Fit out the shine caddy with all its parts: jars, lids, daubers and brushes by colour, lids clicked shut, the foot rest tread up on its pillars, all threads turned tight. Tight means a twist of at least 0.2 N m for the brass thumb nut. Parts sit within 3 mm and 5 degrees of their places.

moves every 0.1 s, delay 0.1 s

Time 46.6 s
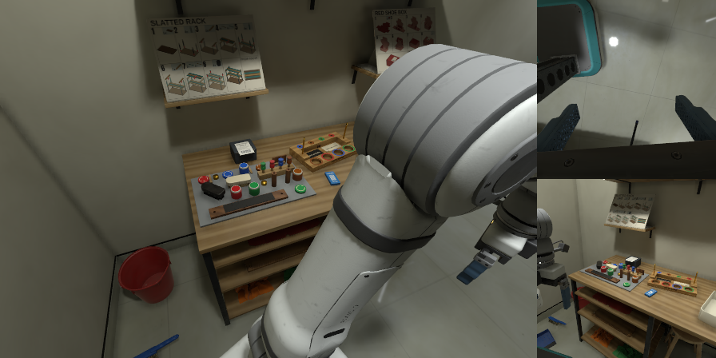C540 R611615317500600500578500563110e532518287 E462540

hold
R497500506
R492501514
R484502527500499500500
R477504538500498500500
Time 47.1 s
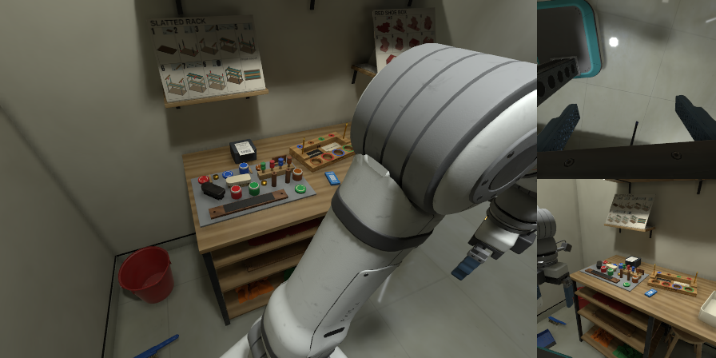C540 R609615321500600500578501563110e532518287 E462540

R470505544
R466505546500498500500
R462504545
R460505544501498500500
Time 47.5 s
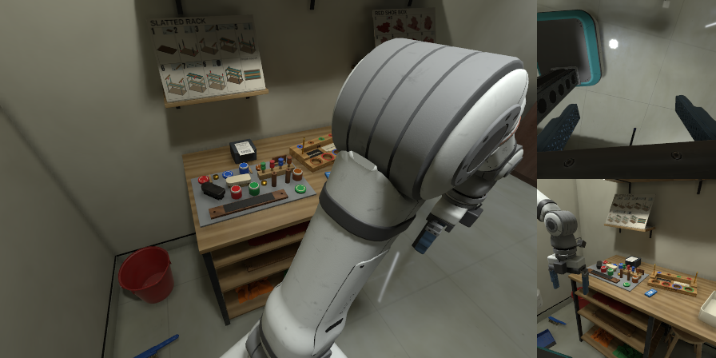C540 R597617338500600499576500565110e528518290 E462540

R457505541501498501500
R456505539501498501500
R454505537500498501500
R452505535500498500500
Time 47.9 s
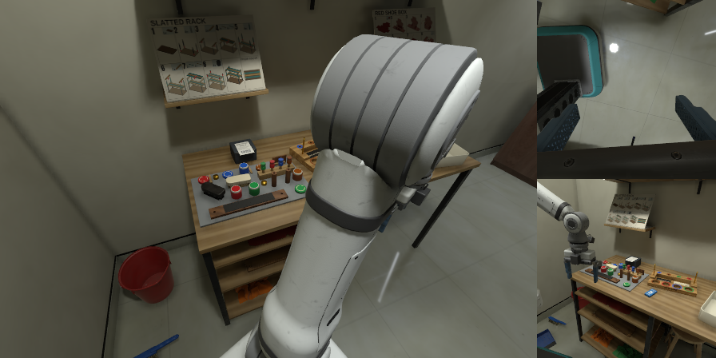C540 R580619354500600499574500567110e524517293 E462540

R450505533501498500500
R449505530501498501500
R447505528501498501500
R446505526500498501500
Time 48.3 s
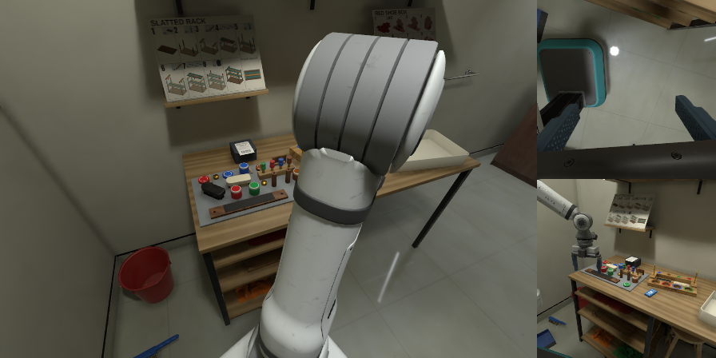C540 R560621367500600499572500569110e520517296 E462540

R445505523500498501500
R444505520500498501500
R443505518501498501500
R442505515501498500500
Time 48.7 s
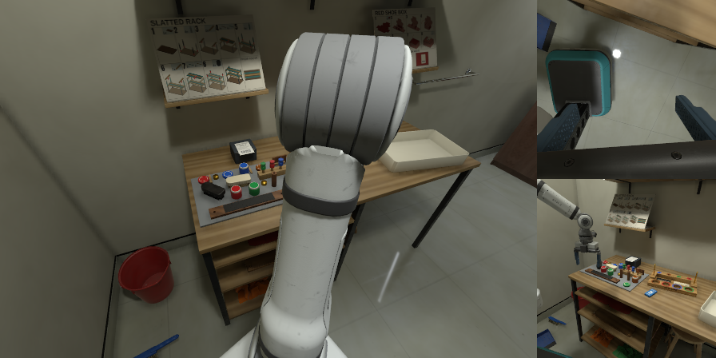C540 R537623376500600499570500571110e516517298 E462540

R442505512500498501500
R442505510500498501500
R441505508500498501500
R441506505
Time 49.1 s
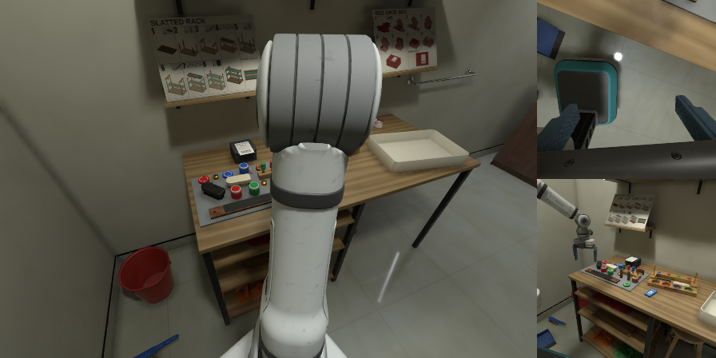C540 R514625380500600500568500573110e511518301 E462540

R441506502500498501500
R441505499500498501500
R440504496500498501500
R440505494500498501500
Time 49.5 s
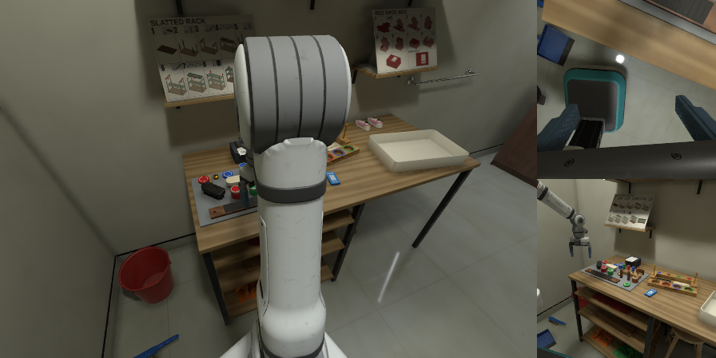C540 R490627380500600500566500575110e505518303 E462540

R441505492500498501500
R442505489500498501500
R442505486500498501500
R443505483
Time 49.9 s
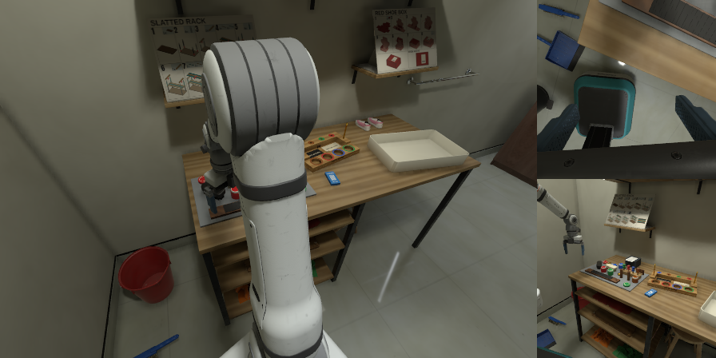C540 R467629377500600500564500577110e498519305 E462540

R444505481500498500500
R445504478
R446505475500498501500
R447505473500498501500
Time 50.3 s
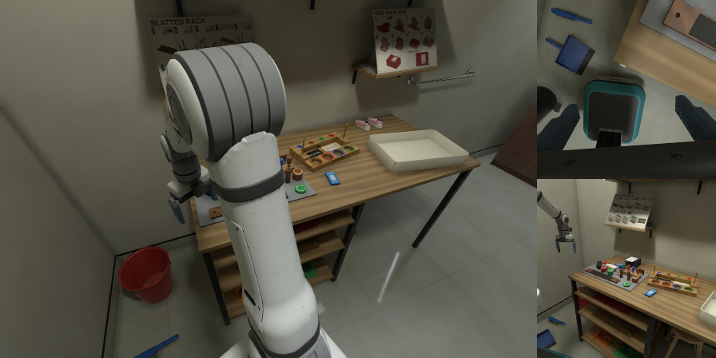C540 R445631368501600500563499578110e491521306 E462540

R450504471500498501500
R452504469
R458504469499499501500
R465503472499498501500
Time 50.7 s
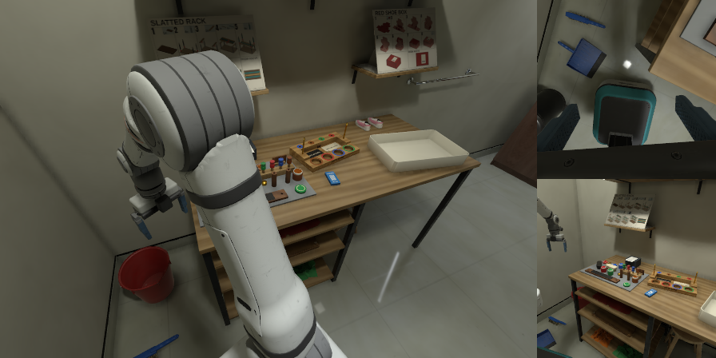C540 R425633356500600500561499579110e482522304 E462540

R474502478
R482502484
R489501491
R495500496500500500500
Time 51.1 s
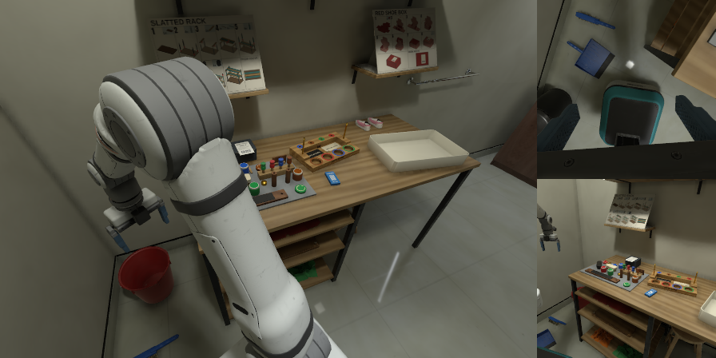C540 R415634348500600500559500580110e477523302 E462540

hold
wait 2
E510501
E535504
E569507
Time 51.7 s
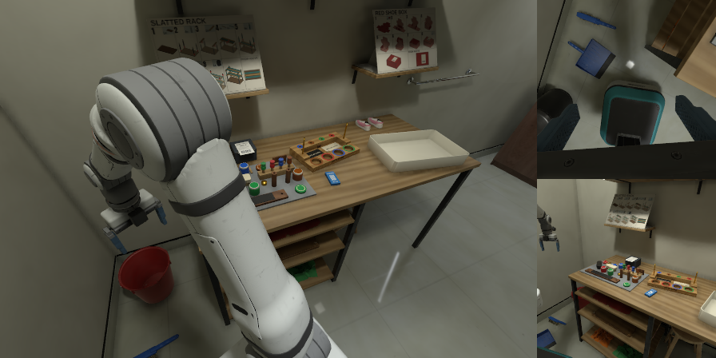C540 R415634348500600500560500580110e477523302 E462540

E600510
E618512
E616512
E595510
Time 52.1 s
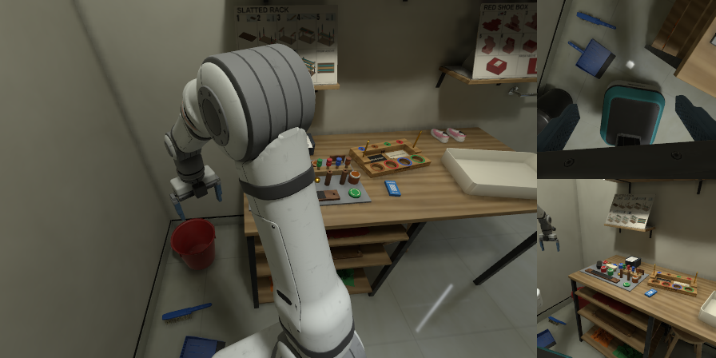C542 R459633370500600500583500556110e502523306 E481542

E560506
hold
hold
hold
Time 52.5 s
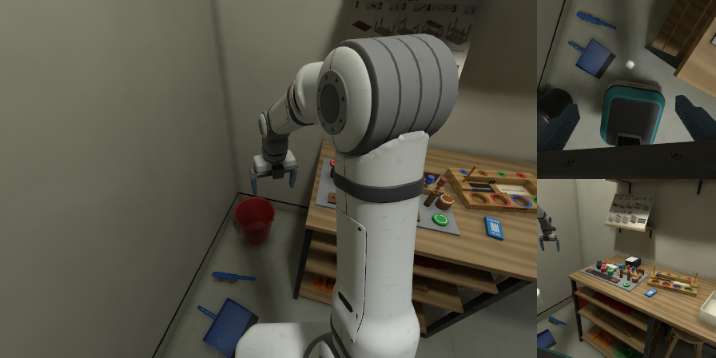C544 R506633376500600500596500527110e527522302 E499544

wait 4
B500500496
B500500489
B500500480
R501500500 B499500469
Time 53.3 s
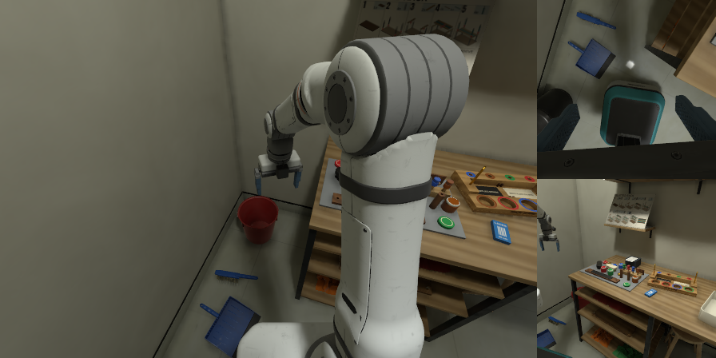C544 R508633376500600500597500526110e528522302 E500544

B499500459
R501500500 B499499449
R501500500 B499499439
B498498429
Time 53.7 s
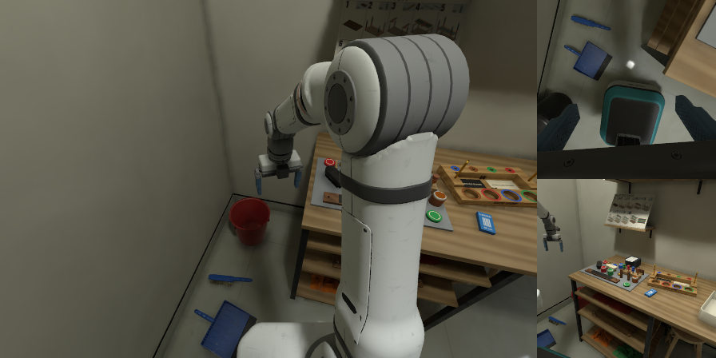C544 R508633376500600500597500526110e528522302 E500544

R501500500 B498498421
B498497413
B499496404
B498495396
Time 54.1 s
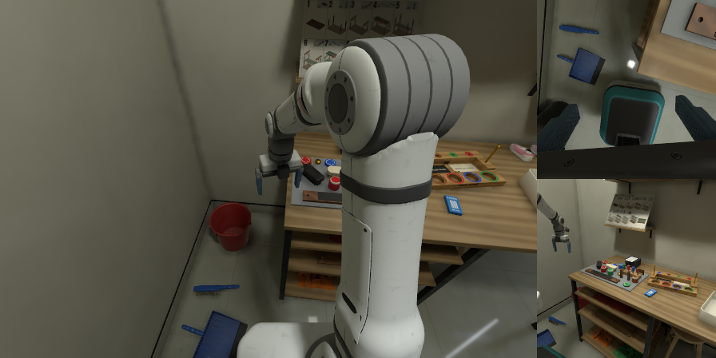C544 R508633376500600500597500526110e528522302 E500544

R501500500 B498494391
B498493386
B499491381
B498490377
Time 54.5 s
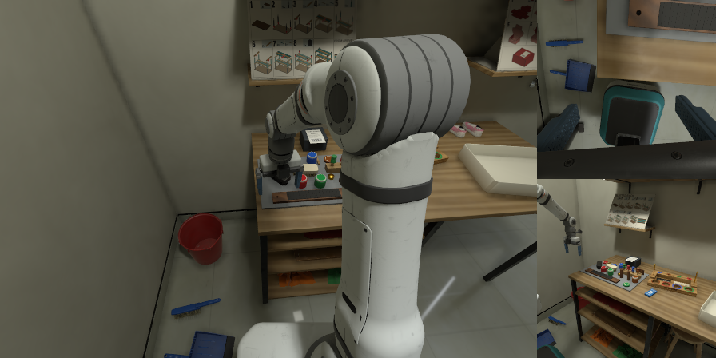C544 R509633377500600500597500526110e529522302 E500544

R500500500 B497490372
B498486374
B499484374
B499484371
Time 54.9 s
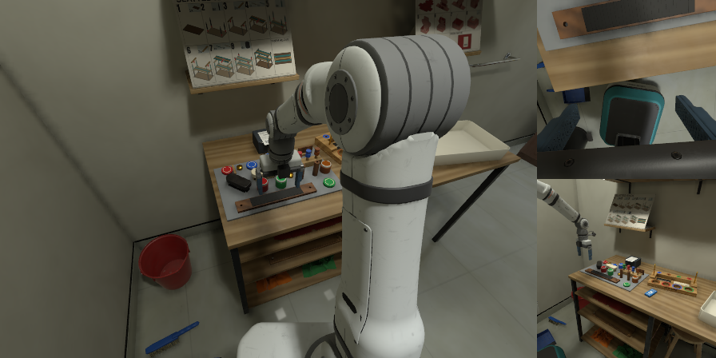C544 R509633377500600500597500526110e529522302 E500544

R499499499 B500481371
B502478376
B500480379
B501478380
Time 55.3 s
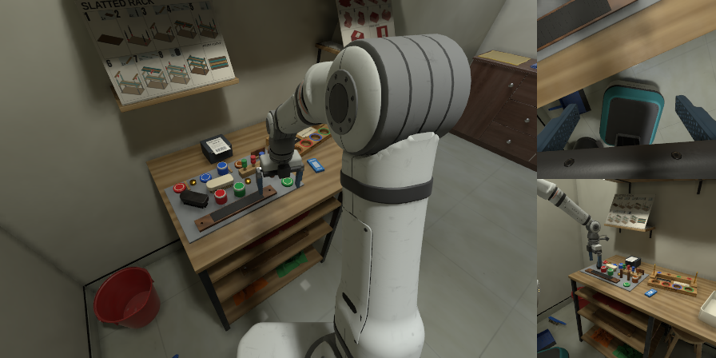C544 R508633376500600500597501526110e527522301 E500544

B503474394
B500476401
B499475404
R499499499 B500470419
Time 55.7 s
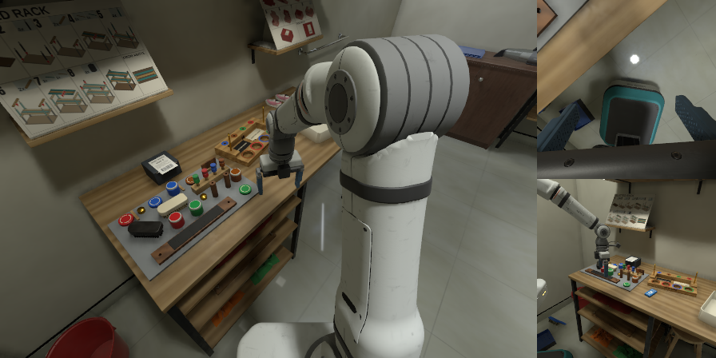C544 R509633377500600500597500526110e528522302 E500544

R503502503 B497471423
B497470423
B499467432
B498468440
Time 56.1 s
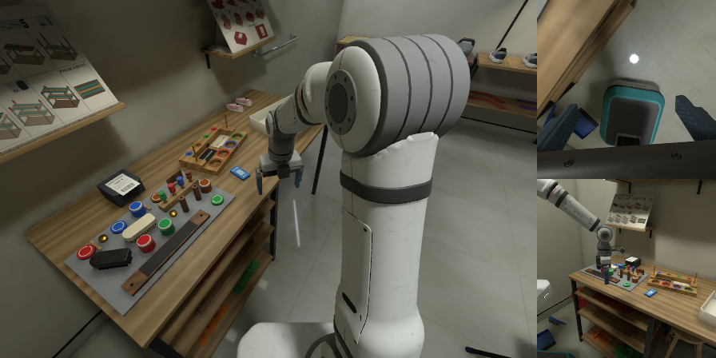C544 R509632377500600500597500526110e530522303 E500544

B497468448
R498499498 B498465461
B497464471
R499500499 B497464478
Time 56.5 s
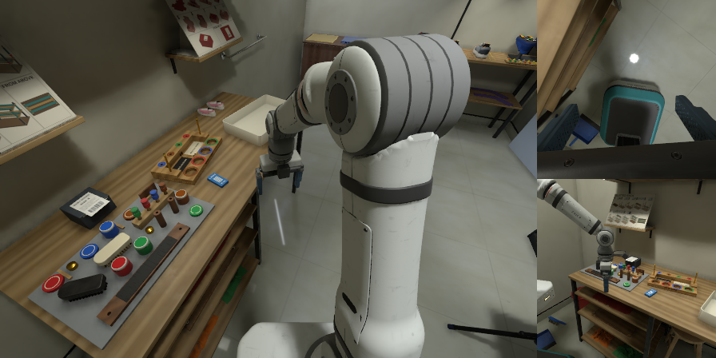C544 R508633376500600500597500526110e528522302 E500544

B498463486
R500500501 B502463491
B508463494
B516463501
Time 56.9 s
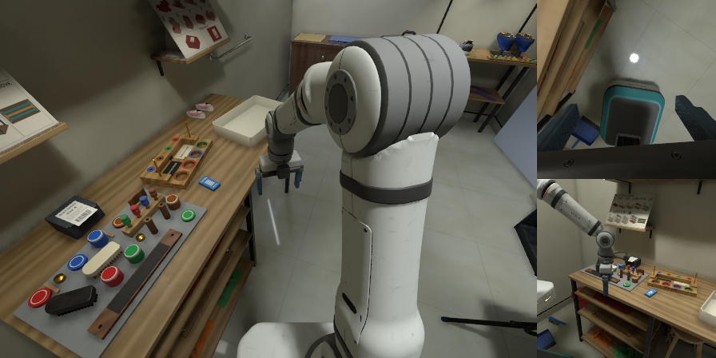C544 R508633376500600500597500526110e528522302 E500544

R500501501 B522464507
R499500500 B528464509
B534464509
B539465508
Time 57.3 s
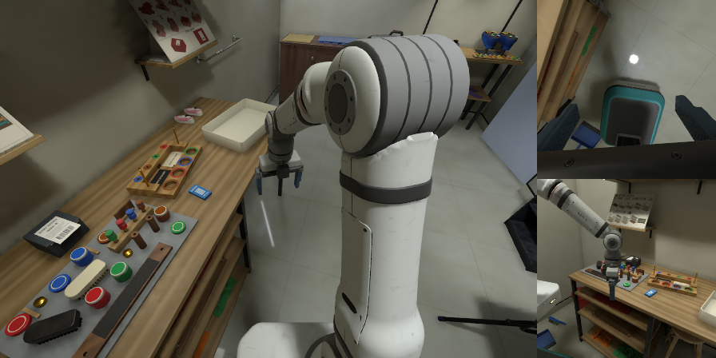C544 R508633377500600500597500526110e528522302 E500544

B543465506
B547466505
B549466504
B550467504
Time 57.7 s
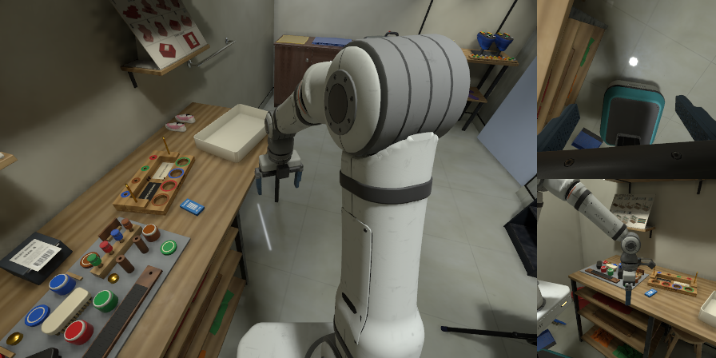C544 R508633376500600500597500526110e528522302 E500544

B551467503
B551467503
B549467504
B546468504
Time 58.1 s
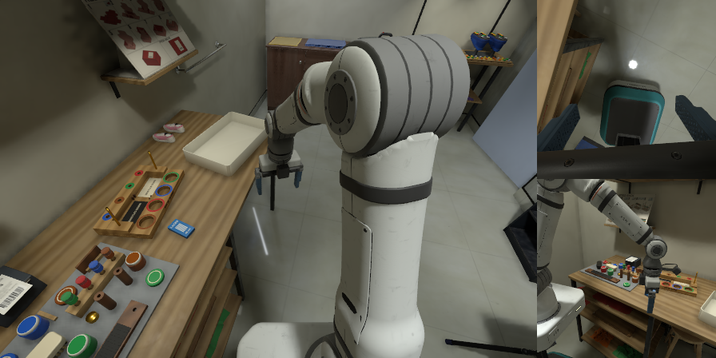C544 R508633376500600500597500526110e528522302 E500544

B543468505
B538468506
B533468508
B527468509
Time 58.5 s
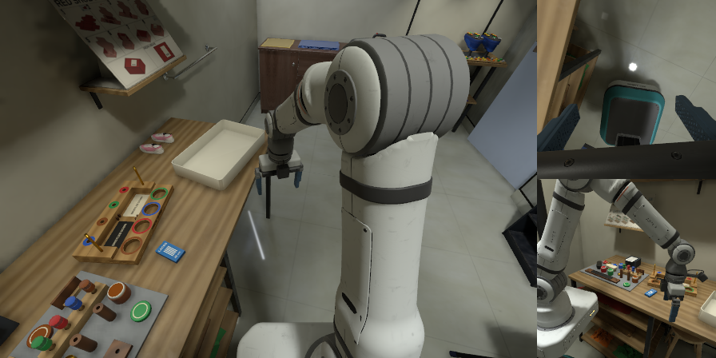C544 R508633376500600500597500526110e528522301 E500544

B521467511
B514467512
B507467514
hold
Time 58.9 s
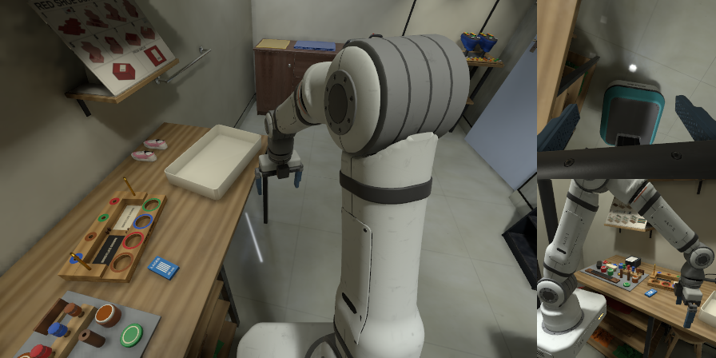C544 R508633376500600500597500526110e528522301 E500544

hold
R499500499
hold
hold
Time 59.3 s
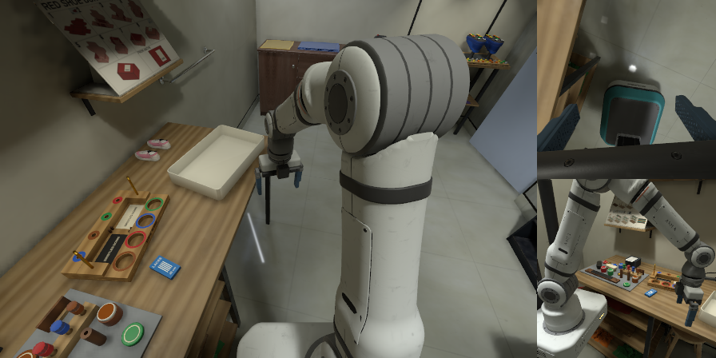C544 R508633376500600500597500526110e528522302 E500544

hold
hold
hold
B500500501
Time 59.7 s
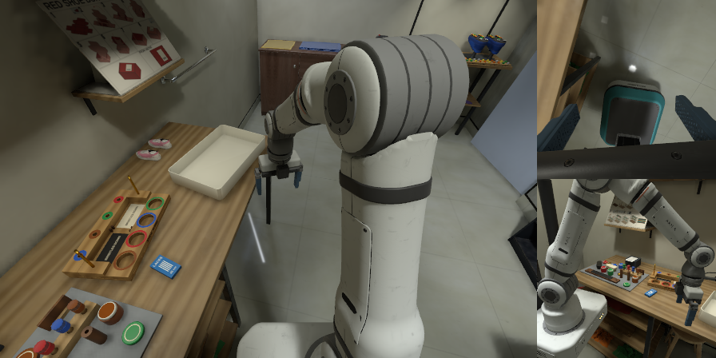C544 R508633376500600500597500526110e528522302 E500544

B502500507
B503500519
B503500535
R499499498 B507501558
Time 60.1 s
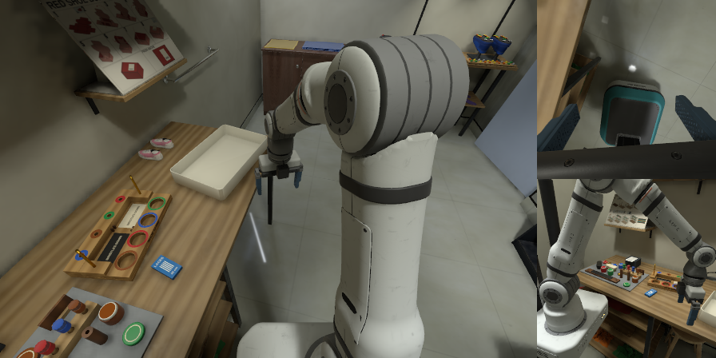C544 R508633376500600500597500526110e528522301 E500544

B511502576
R498501501 B515502591
B517503602
R499499499 B518505607
